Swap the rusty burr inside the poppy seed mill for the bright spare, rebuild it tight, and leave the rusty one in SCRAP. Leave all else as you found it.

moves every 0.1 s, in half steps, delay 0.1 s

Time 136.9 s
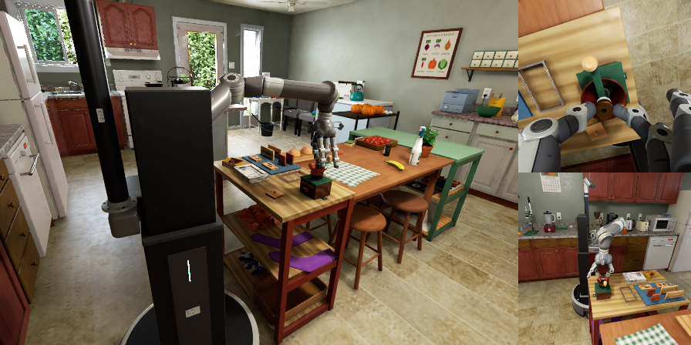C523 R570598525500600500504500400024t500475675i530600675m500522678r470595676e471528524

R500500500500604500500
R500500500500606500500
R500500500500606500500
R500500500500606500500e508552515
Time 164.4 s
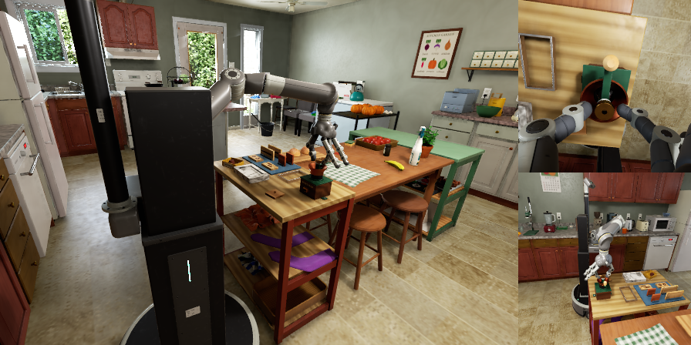C523 R570600525500600500559500420037t500469676i530625657m500529678r470625657e472522520

Rt500505500m500494500
hold
R498500500500502500500t500505500m500494500
R498500500500504500500t500505500m500495500
R500498500500512500500t500503499m500494498
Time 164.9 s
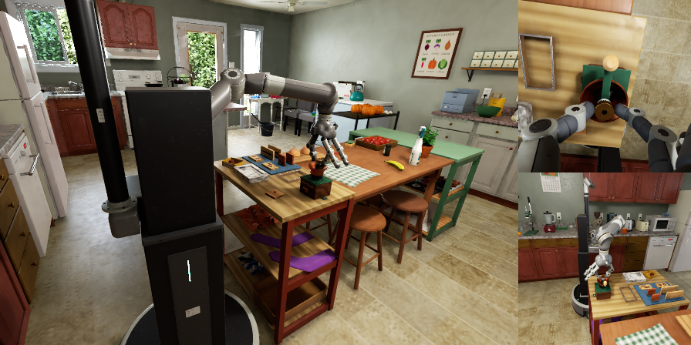C523 R570600525500600500559500419028t500473676i530625657m500525679r470625657e472522520

R500498500500524500500t500510496i500495505m500482493r500497503
R500500500500548500500t500517493i500493506m500472488r500493506
R498500500500578500500t500519492i500493506m500470486r500491508
R498498500500596500500t500519493i500492506m500470487r500492506e496542527
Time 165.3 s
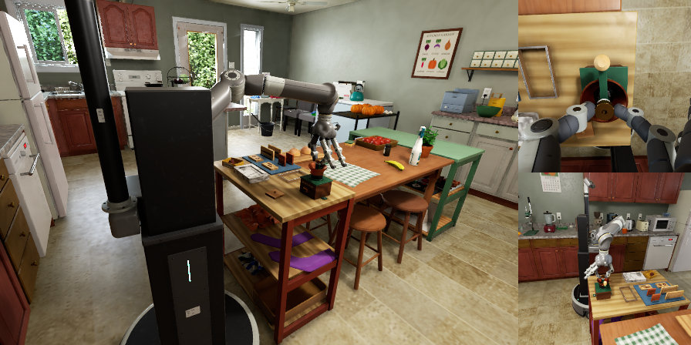C523 R570600525500600500533500406024t500475675i530620661m500522678r470620661e472526523

R500498500500602500500t500519493i500492506r500492506
R500498500500602500500i500492506r500493505
R500498500500602500500i500492505
R500498500500602500500i500492505
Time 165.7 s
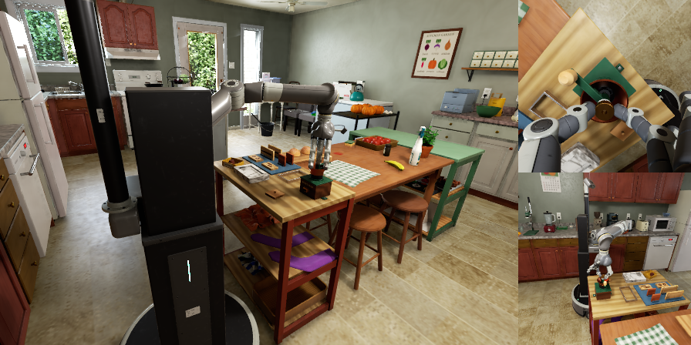C523 R570600525500600500457500410023t500475675i530611668m500522678r470607671e472536528

R500498500500600500500i500492504r500501499e502552518
R500498500500600500500i500492504
R500498500500602500500
R500498500500580500500i500493503
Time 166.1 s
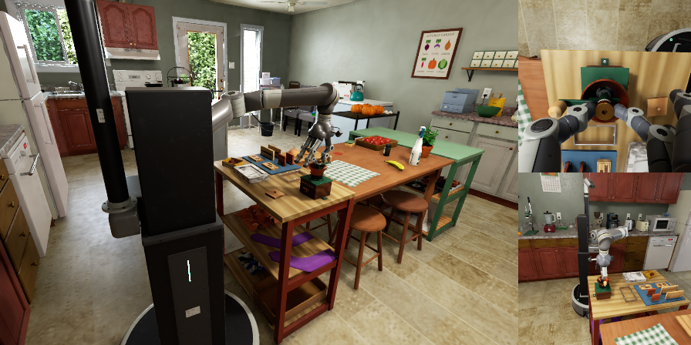C523 R570600525500600500406500466023t500476675i530601673m500522678r470604673e473547531

R500498500500538500500
hold
hold
hold
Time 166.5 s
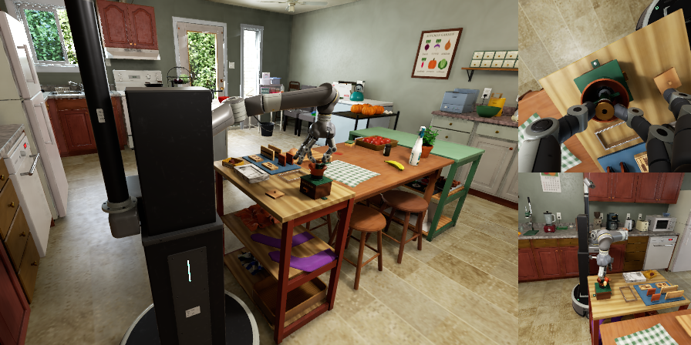C523 R570600525500600500400500491023t500476675i530596676m500522678r470603674e473549532

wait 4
R500496500t500510497m500484495r500503498
Rt500499500m500499500r500501500
R500494500t500498500m500501500
Rt500497500m500502500
